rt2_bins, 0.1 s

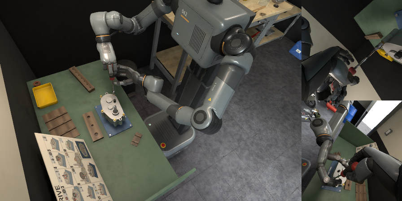R 469 -116 1143, 1 0 -100, 22 98 1, 23, tips 17 27 123, 25 66 125, 6 66 124, -13 42 57. L 461 -114 1076, 97 -26 1, 25 96 15, 52, tips 16 -12 123, 27 -80 124, 6 -81 124, -16 -81 121. Base. Camera 685 491 1807, -36 -45 -82, -85 51 10

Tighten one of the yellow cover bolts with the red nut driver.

0 128 128 128 128 129 117 233 128 128 128 128 128 128 128 128 128 128 128 128 128 128 128 128 128 128 118 128 128 128 128 128 128 128 128 128 128 128 128 128 128 128
